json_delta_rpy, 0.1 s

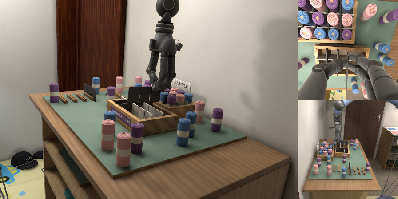R 758 -114 146, -6 -8 -100, 29 -95 5, 0, tips 0 -11 175, 15 9 177, -15 9 178. Base. Camera 479 -918 339, 29 92 -28, 96 -28 8

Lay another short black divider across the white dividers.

{"arm": {"position": {"x": -0.6, "y": -0.9, "z": -2.2}, "rotation": {"roll": -0.3, "pitch": -0.3, "yaw": 0.0}}}
